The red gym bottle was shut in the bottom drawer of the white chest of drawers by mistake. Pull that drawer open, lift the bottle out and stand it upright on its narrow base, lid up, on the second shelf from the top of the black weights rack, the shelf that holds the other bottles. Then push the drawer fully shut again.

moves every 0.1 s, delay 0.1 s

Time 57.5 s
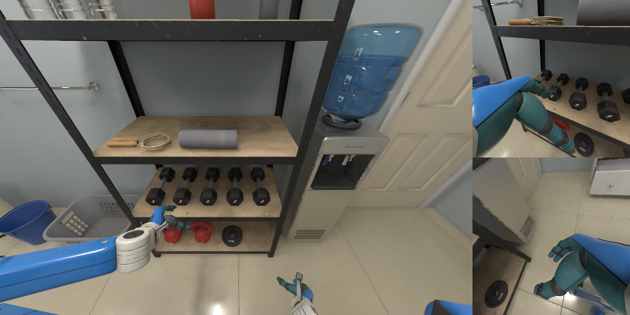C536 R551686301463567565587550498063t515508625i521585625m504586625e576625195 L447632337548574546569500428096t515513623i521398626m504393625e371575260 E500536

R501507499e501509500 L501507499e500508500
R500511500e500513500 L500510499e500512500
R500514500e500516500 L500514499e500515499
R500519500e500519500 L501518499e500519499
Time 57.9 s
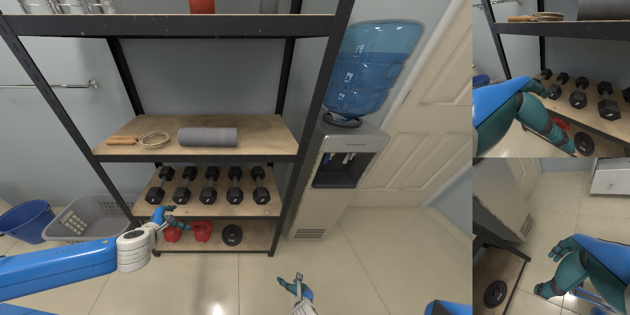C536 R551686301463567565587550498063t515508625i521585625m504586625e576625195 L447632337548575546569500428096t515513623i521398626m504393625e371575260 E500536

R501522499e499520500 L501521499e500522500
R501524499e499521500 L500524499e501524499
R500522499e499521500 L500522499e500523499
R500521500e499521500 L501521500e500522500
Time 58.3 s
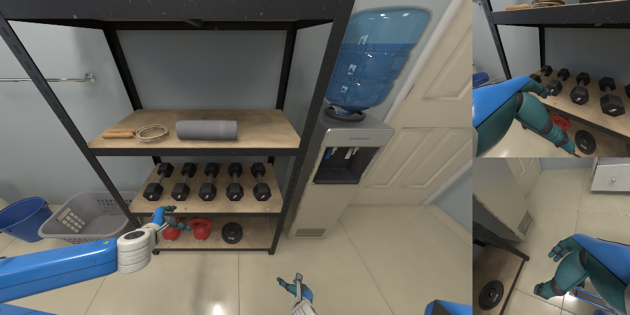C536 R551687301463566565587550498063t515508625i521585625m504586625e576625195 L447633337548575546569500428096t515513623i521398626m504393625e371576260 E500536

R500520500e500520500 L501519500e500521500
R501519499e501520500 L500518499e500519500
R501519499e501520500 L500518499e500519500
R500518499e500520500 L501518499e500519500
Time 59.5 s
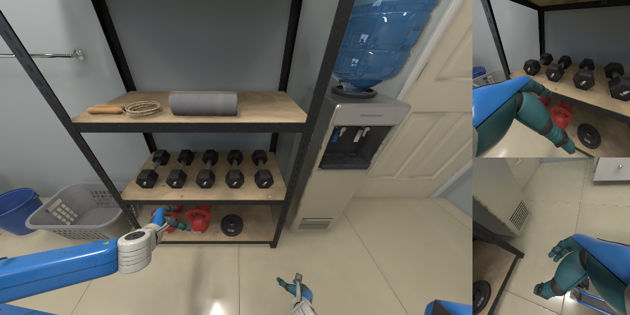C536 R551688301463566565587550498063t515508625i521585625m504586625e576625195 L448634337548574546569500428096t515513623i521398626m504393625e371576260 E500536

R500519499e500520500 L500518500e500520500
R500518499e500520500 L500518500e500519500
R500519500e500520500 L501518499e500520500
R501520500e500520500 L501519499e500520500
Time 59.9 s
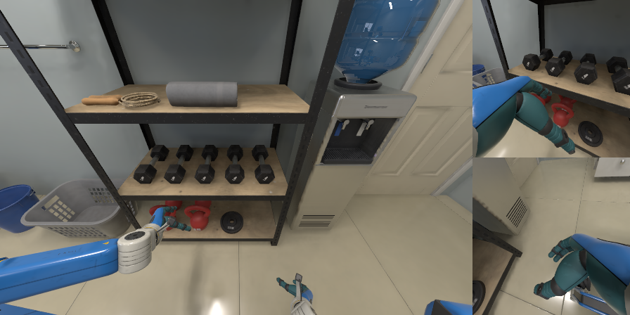C536 R551687301463566565587550498063t515508625i521585625m504586625e576625195 L447634337548575546569500428096t515513623i521398626m504393625e371576260 E500536

R501518500e500520500 L501518499e500520500
R500519500e500520500 L500518500e500520500
R500519499e500520500 L500518500e500519500
R500518499e500520500 L500518499e500520500
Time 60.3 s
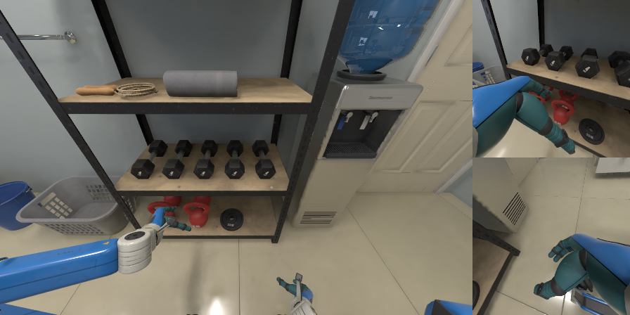C536 R551688301463566565587550498063t515508625i521585625m504586625e576625195 L447633337548574546569500428096t515513623i521398626m504393625e371576260 E500536

R500519499e500520500 L500519499e500521500
R500519500e500520500 L500519499e500520500
R501519500e500520500 L501519500e500520500
R501518500e500520500 L501517500e500519500
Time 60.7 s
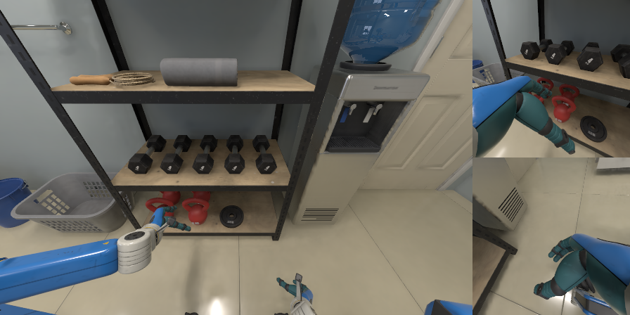C536 R551687301463567565587550498063t515508625i521585625m504586625e576625195 L447634337548575546570500428096t515513623i521398626m504393625e371576260 E500536

R500515499e501519499 L501514499e499517500
R500510500e502517499 L500510499e499513500
R500506500e501511500 L500506500e499508500
R500502500
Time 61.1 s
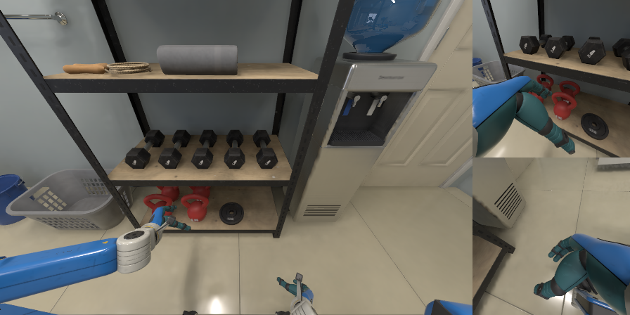C536 R551686301463567565587550498063t515508625i521585625m504586625e576625195 L447632337548574546569500428096t515513623i521398626m504393625e371575260 E500536

L501499499
hold
hold
hold
B500497497
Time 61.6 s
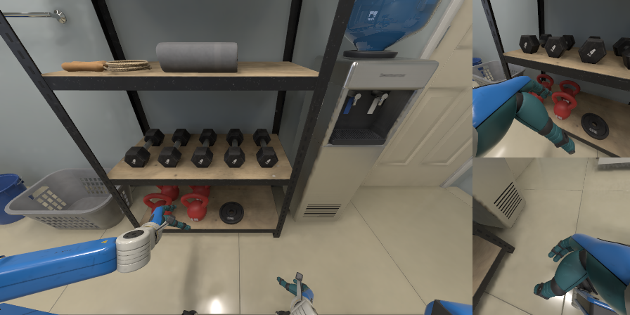C536 R551686301463567565587550498063t515508625i521585625m504586625e576625195 L447632337548574546569500428096t515513623i521398626m504393625e371575260 E500536

B501488486
B501474470
B501461456
B500450444
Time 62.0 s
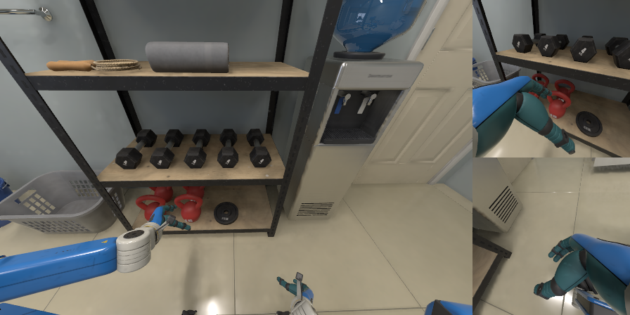C536 R553685301464567565587549498063t515508625i521585625m504586625e578625195 L449632337549574546569500428096t515513623i521398626m504393625e373575260 E500536

B500443435
B500441432
B500444435
B500449440
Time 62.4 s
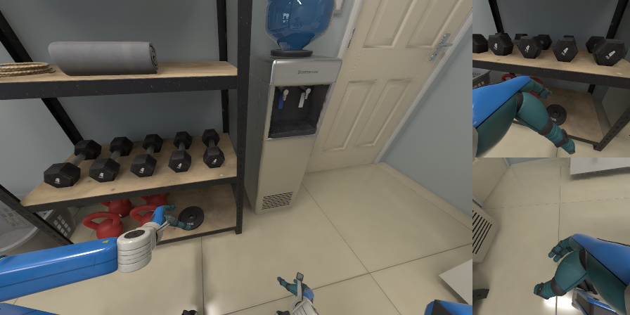C536 R551686301463566565587550498063t515508625i521585625m504586625e577625195 L448632336548575546569500428096t515513623i521398626m504393625e371576260 E500536

B501458450
B501469464
L498500499500500499500 B500483479
B501492489
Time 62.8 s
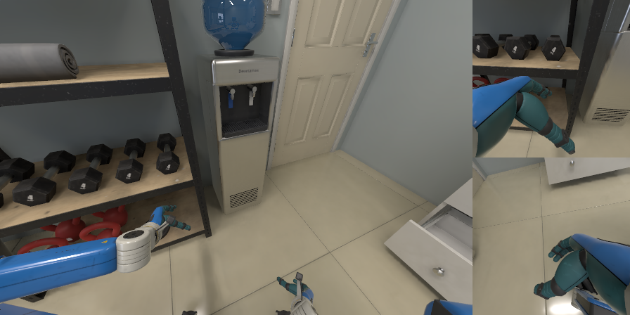C536 R550686301462566565586550498063t515508625i521585625m504586625e575625195 L447632336547575546570500428096t515513623i521398626m504393625e369575260 E500536

B506488484
B512476470
L504498501 B517463455
B520453444
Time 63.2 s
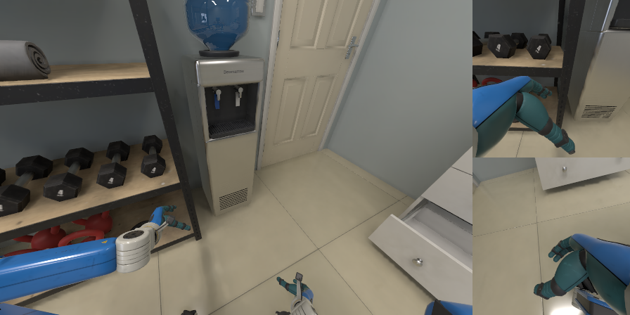C536 R553685302464567565587549498063t515508625i521585625m504586625e578625195 L449632337549574546569499428096t515513623i521398626m504393625e373575260 E500536

B522447436
B523446432
B522448434
B520454441
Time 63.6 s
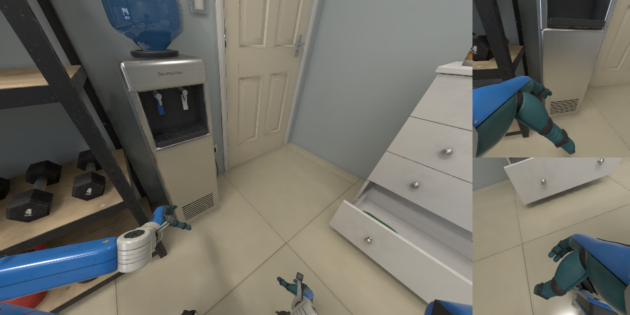C536 R552686301463567565587550498063t515508625i521585625m504586625e577625195 L448632337548574546569500428096t515513623i521398626m504393625e371576260 E500536

B516462451
B511474466
B507486482
B505494490
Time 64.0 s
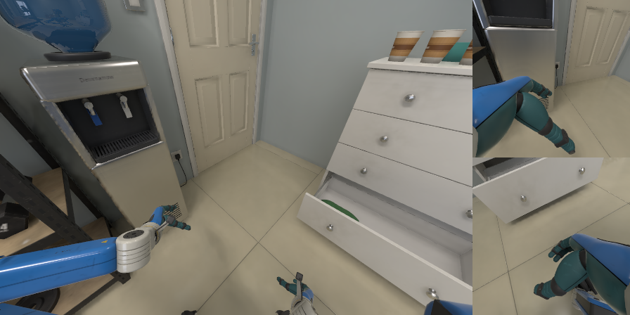C536 R550686301462566565586550498063t515508625i521585625m504586625e575625195 L447632336548575546570500428096t515513623i521398626m504393625e369575260 E500536

B511490483
R500499500 B521480468
B530470453
B536463442
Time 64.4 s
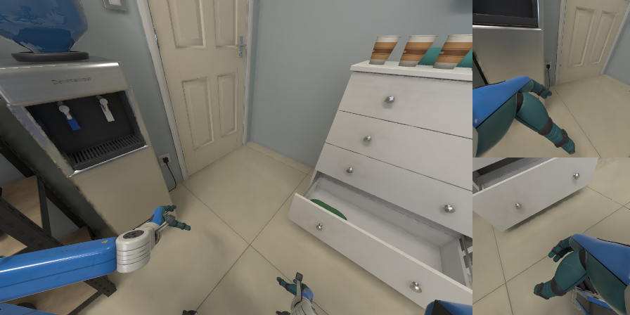C536 R552685302464567565587549498063t515508625i521585625m504586625e578625196 L448632337549574546569499428096t515513623i521398626m504393625e372575261 E500536

B540459435
B541459433
B539461436
B535465442
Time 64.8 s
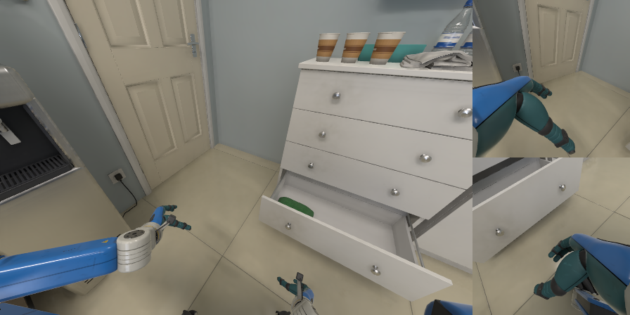C536 R552686301463567565587550498063t515508625i521585625m504586625e577625195 L448632336548574546569500428096t515513623i521398626m504393625e371575260 E500536

B528472454
B520481468
B510491484
B508496490
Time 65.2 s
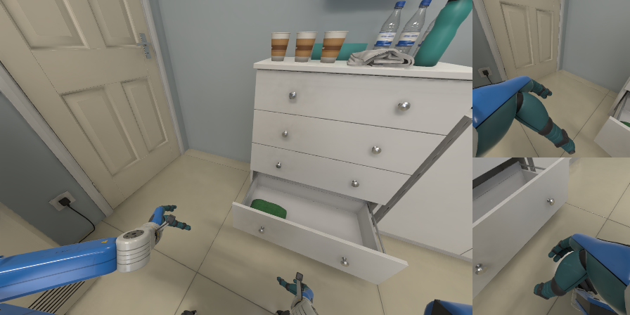C536 R550686301463566565586550498063t515508625i521585625m504586625e575625195 L447632336548575546570500428096t515513623i521398626m504393625e370575260 E500536

B516494480
B529489465
B541483451
B549479441
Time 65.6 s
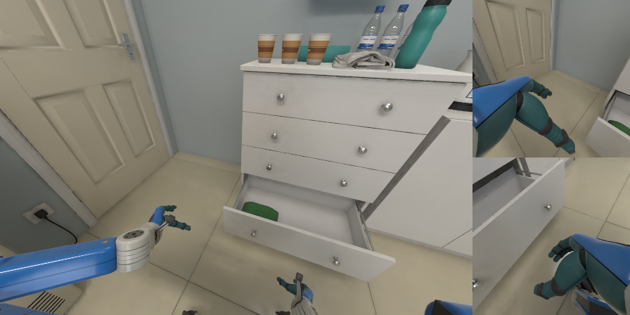C536 R552686302463566565587550498063t515508625i521585625m504586625e577625196 L448632337548574546569500428096t515513623i521398626m504393625e371575261 E500536

B554477435
B554478434
B550479437
B544482445
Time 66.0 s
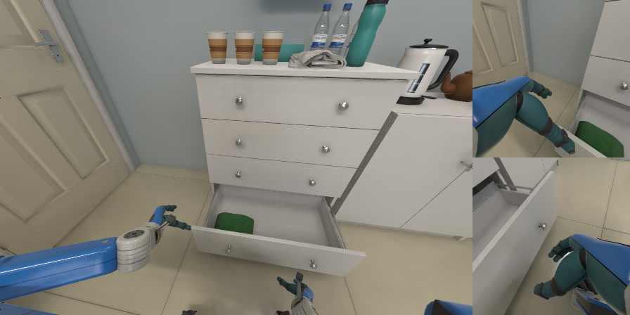C536 R552686301463567565587550498063t515508625i521585625m504586625e577625195 L448632336548574546569500428096t515513623i521398626m504393625e371575260 E500536

B535486457
B523491471
B510496488
hold
